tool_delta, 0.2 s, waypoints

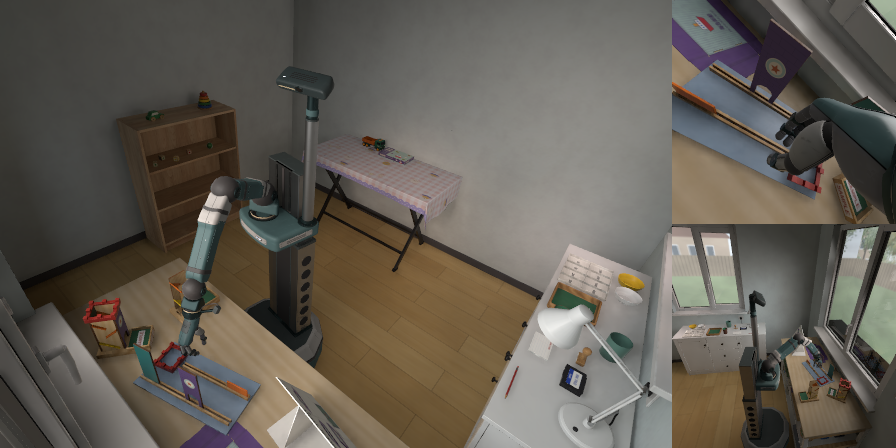R -399 1149 836, 24 95 19, -48 28 -83, 24, tips 16 27 124, 22 67 126, 4 66 125. Base. Camera 1284, 5 56 82, 100 -8 0

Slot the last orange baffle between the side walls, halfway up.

R564504519487507493499t500499500i500500500 B500500500
